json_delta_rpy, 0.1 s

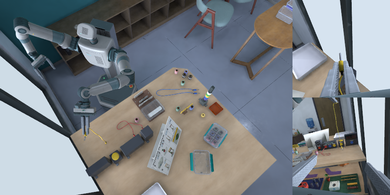R 411 -331 309, 50 84 -21, 78 -54 -33, 128. L 828 337 574, 79 23 -57, 28 -96 0, 13. Base. Camera 977 819 1786, -38 -14 -91, -32 95 -2

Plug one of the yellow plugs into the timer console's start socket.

{"left": {"position": {"x": -5.9, "y": -7.5, "z": -17.3}, "rotation": {"roll": -0.2, "pitch": 1.0, "yaw": 1.3}, "grip": 0.00}}
